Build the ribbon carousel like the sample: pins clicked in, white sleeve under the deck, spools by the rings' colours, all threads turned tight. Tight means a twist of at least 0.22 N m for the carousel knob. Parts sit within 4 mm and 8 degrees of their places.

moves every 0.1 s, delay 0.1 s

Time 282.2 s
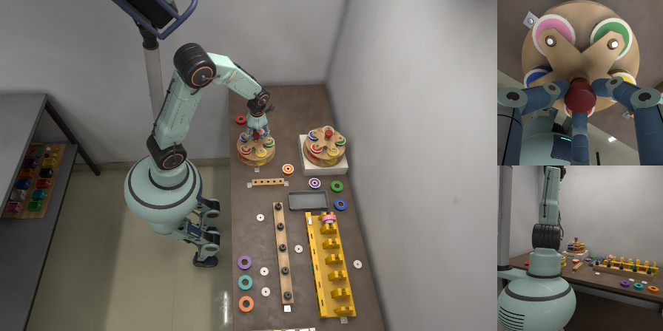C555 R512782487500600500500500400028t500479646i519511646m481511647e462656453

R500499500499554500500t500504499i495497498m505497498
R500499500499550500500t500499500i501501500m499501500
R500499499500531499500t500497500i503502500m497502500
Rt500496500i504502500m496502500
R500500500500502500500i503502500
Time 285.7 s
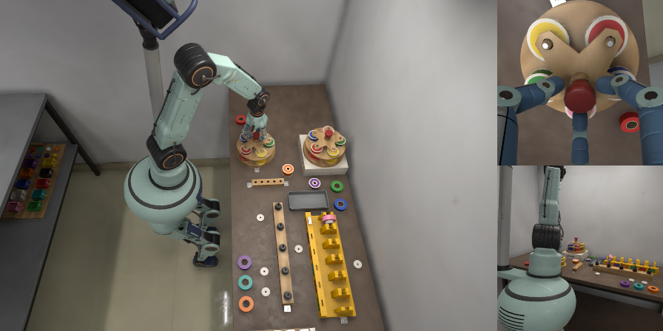C555 R512783487500600500419501559039t500472647i524514647m476514647e462656453

R500500500500449500500t500506500i495497500m505497500
R500500500500448500500
R500500500500452500500t500506500i495497500m505497500
R500500500500471500500t500501499i499499499
R500500500500490500500t500509496i490493495m511494495
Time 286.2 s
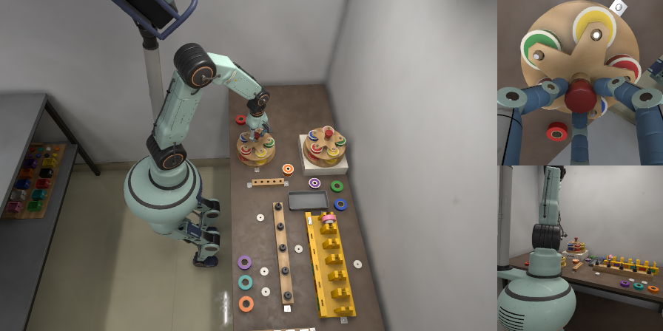C555 R512782487501600500402501480031t500477647i520513647m479511648e462656453

R500500500500498500500t500517492i480487488m521489488
Ri480487489m521489488
R500500500500504500500i482487490m520490489
R500499500500522500500
R500499500500541500500
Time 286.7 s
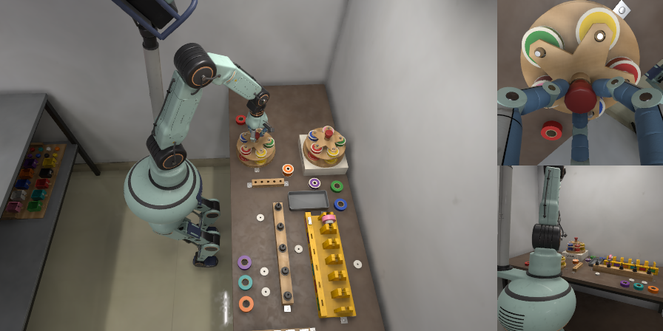C555 R512783487501600500400501492028t500478646i520511646m482511646e462656453

R500500500500550500500m518489490
R500499499500552500500t500517492i478487488m520487488
R500499499500553500500t500519491i476486486m523486486
R500499500500552500500t500521489i474485483m525485483
R500499500500551500500
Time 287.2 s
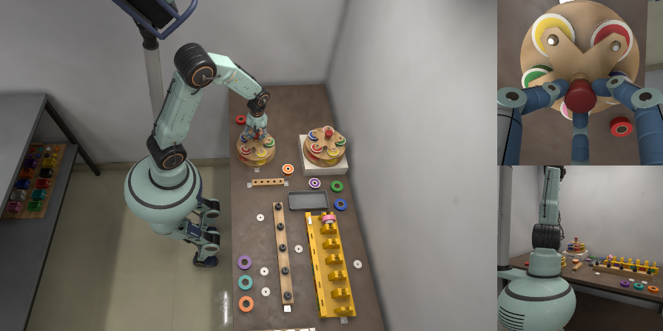C555 R512783487500600500437501578027t500478646i519511646m482511646e463656453

R499499500500552500500i474485484
R499499500500552500500m525485484
R499499500500552500500
R499499500500552500500
R499499500500551499500
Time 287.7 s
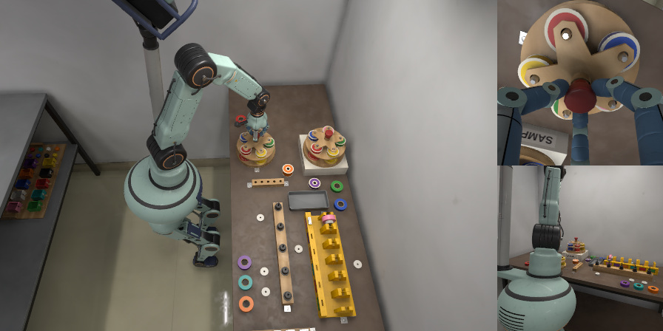C555 R512783486500600500531500595027t500479646i519511646m482511646e463656453

R499499501500552499500
R499499501500552500500
R500499501500552500500
R500499501500552500500
R500499501500552500500
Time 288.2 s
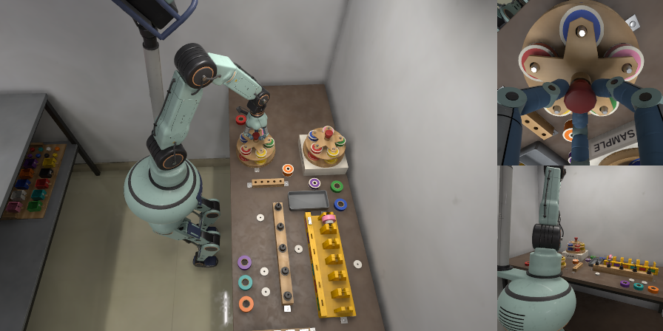C555 R512783486500600499596500527027t500479646i519511646m482511646e463656453

R500499501500553499500
R500499501500552499500
R500499501500552500500
R500499501500553500500
R500499501500550499500
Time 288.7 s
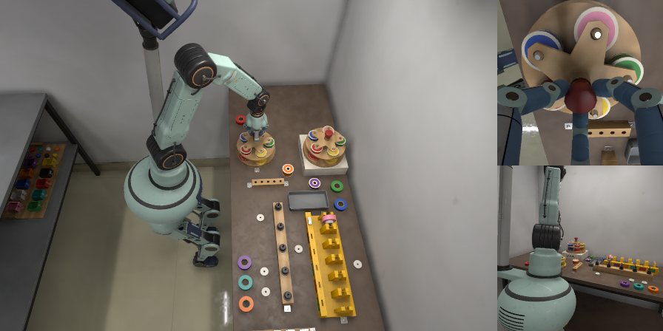C555 R511783486500600499575500434027t500479646i519511646m482511646e463656453

R500499501500542499500
R501498501500533500500
R501498501500528500500
R501499500500528500500i474484484m525483483
R501499500500527500500
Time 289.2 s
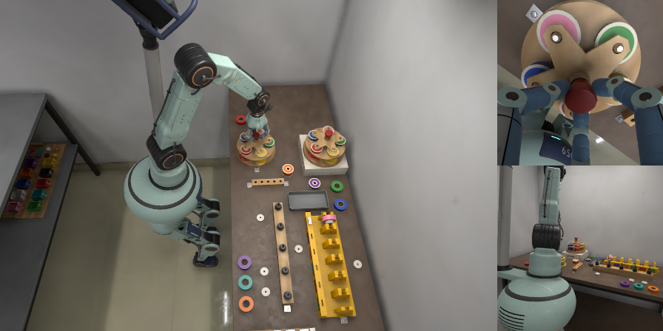C555 R511783487500600500520500402027t500479646i520511646m482511646e463656453

R501498501500527499500
R501498501500528499500
R501499500500528500500i473486484m523482484
R502499500500528500500
R502498500500528500500i471488484m521481484
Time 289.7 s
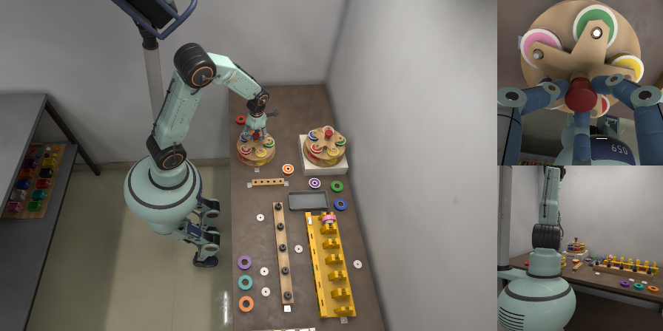C555 R511783487500600500469500405027t500479646i521509646m484512646e462656453

R502498500500528500500
R502499500500527500500i470490483m520480484
R502499499500517500500
Ri468492483m519478484
hold
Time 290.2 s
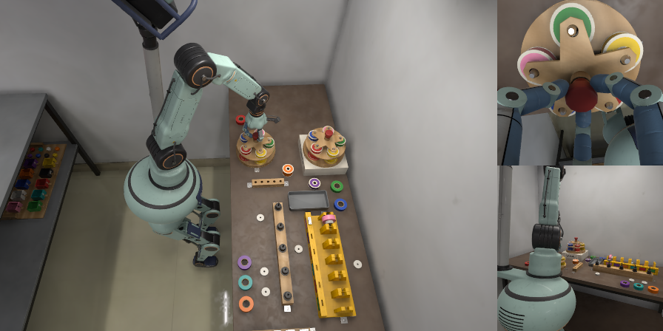C555 R511783487500600500438500421027t500479646i522508646m485513646e463656453

hold
Rt500511495i484495493m511490493
Rt500501500i500499500m501500500
R501499499t500498500i502501500m498501500
Rt500496500i504502500m497501500
Rt500496500i504503500
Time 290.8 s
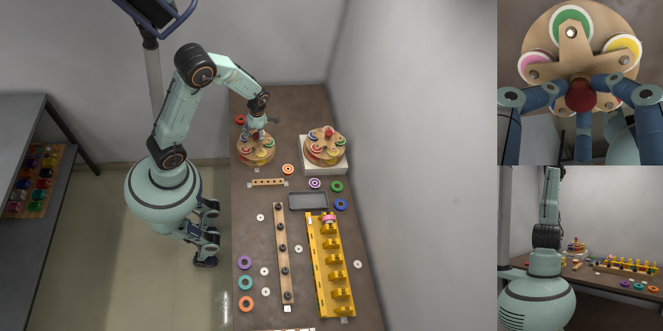C555 R511783487500600500438500422033t500476646i524508647m482515647e463656453

Rt500497500i503502500m498500500
Rt500499500i501501500
Rt500499500i499502500m496500500
R500497500t500489500i507508500m487505500
R500493500t500484500i511510500m484507500
R500484500i510509500m486506500
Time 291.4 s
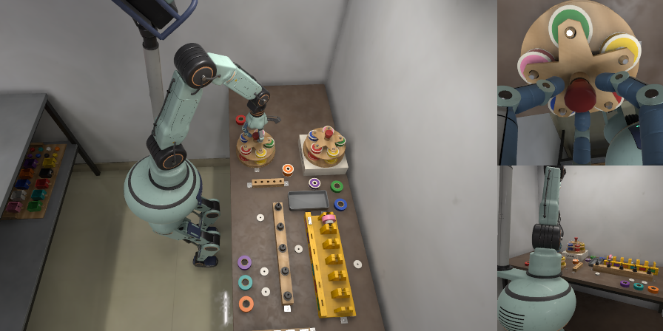C555 R512782487500600500438500422049t500467646i529514647m474517647e462655453

R500473500m492503500
R499463500
R499457500
R500455500
R500458500
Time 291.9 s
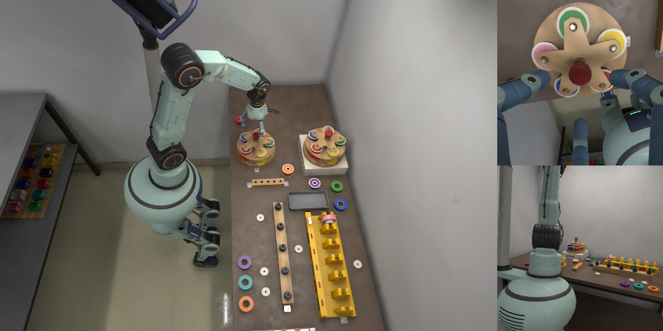C555 R511763487500600500438500422069t500457646i537521647m463522647e450651446

R500465500
R500474500
R500483500
R500491500
R500496500
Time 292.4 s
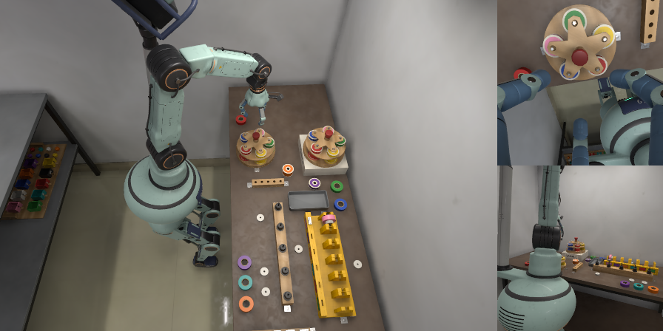C555 R511748487500600500438500422070t500457646i537521647m463522647e445649442

hold
hold
R500500500
hold
hold
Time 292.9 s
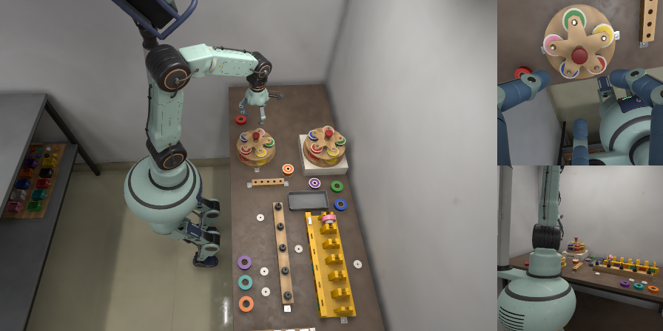C555 R511747487500600500438500422070t500457646i537521647m463522647e445649442

hold
hold
hold
hold
hold
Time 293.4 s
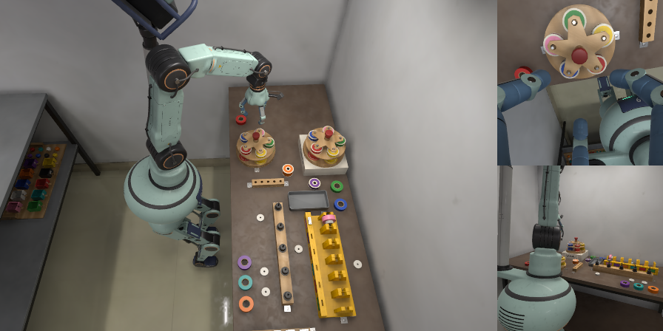C555 R511747487500600500438500422070t500457646i537521647m463522647e445649442

done
